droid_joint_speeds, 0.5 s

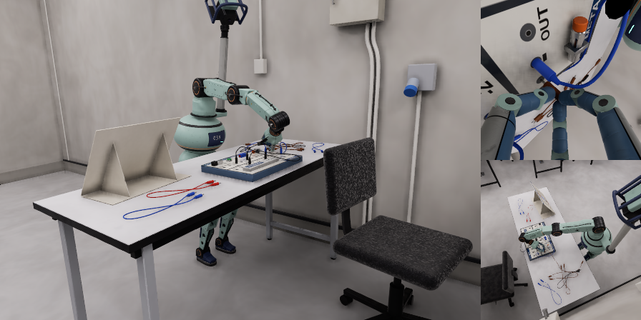R joints 17 82 25 25 115 -155, 497 -69 832, -60 56 -58, -43 38 82, 5, tips 0 -17 147, 7 2 143, -7 2 143. Torso joints 277. Base. Camera 1510 -1540 1174, -62 75 -23, 78 63 -3

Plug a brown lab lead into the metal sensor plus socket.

[0.00, -0.24, 0.35, -0.07, -0.24, -0.08, 1.00, 0.000, 0.000, 0.000, 0.000, 0.000, 0.000, 0.000, 0.000, 0.000, 0.000, 0.000, 0.000, 0.000]
